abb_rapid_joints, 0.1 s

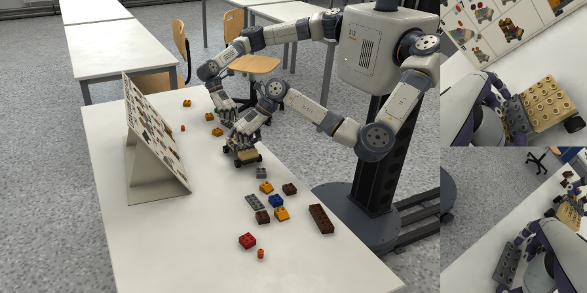R joints 71 44 -82 75 115 -73 -82, 551 -201 771, 0 0 -100, -26 97 0, 44, tips 15 6 120, 15 87 121, 6 43 74, -10 40 66, -21 39 59. L joints 52 20 -56 97 25 -87 55, 603 45 815, 0 -4 -100, -100 1 0, 37, tips 16 -11 110, 16 -81 110, 6 -45 62, -10 -43 56, -22 -42 51. Torso joints 600. Base. Camera 1066 959 1455, -32 -78 -53, -92 39 -2
T_ROB_R: MoveAbsJ [70.7,43.7,-82.2,75.2,115.2,-73.0,-82.1], vmax, fine, tool0;
T_ROB_R: g_MoveTo 44.0;
T_ROB_R: Set_thumb [14.6,6.1,120.1];
T_ROB_R: Set_index [15.2,87.0,121.2];
T_ROB_R: Set_middle [5.8,43.2,74.5];
T_ROB_R: Set_ring [-9.7,40.3,66.1];
T_ROB_R: Set_little [-21.4,38.6,59.4];
T_ROB_L: MoveAbsJ [52.2,19.8,-55.6,96.6,25.3,-87.2,55.1], vmax, fine, tool0;
T_ROB_L: g_MoveTo 36.8;
T_ROB_L: Set_thumb [16.2,-11.3,109.8];
T_ROB_L: Set_index [15.9,-81.2,110.2];
T_ROB_L: Set_middle [6.3,-45.1,62.3];
T_ROB_L: Set_ring [-10.3,-43.5,56.0];
T_ROB_L: Set_little [-22.4,-42.2,51.2];
Set_torso [599.9];
Set_base [0.0,0.0,0.0];

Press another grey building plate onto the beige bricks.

T_ROB_R: MoveAbsJ [70.3,43.4,-82.2,74.4,115.1,-73.0,-82.6], vmax, fine, tool0;
T_ROB_R: g_MoveTo 36.2;
T_ROB_R: Set_thumb [15.5,12.1,112.1];
T_ROB_R: Set_index [15.2,82.0,113.2];
T_ROB_R: Set_middle [5.8,43.2,74.6];
T_ROB_R: Set_ring [-9.8,40.5,66.7];
T_ROB_R: Set_little [-21.2,38.6,59.4];
T_ROB_L: MoveAbsJ [51.9,19.9,-55.7,97.1,25.0,-87.3,55.3], vmax, fine, tool0;
T_ROB_L: g_MoveTo 21.7;
T_ROB_L: Set_thumb [16.2,-27.3,108.8];
T_ROB_L: Set_index [16.9,-66.2,107.2];
T_ROB_L: Set_middle [6.2,-45.1,62.2];
T_ROB_L: Set_ring [-10.4,-43.7,55.8];
T_ROB_L: Set_little [-21.9,-41.7,51.6];
Set_torso [598.9];
Set_base [-0.2,0.0,0.0];
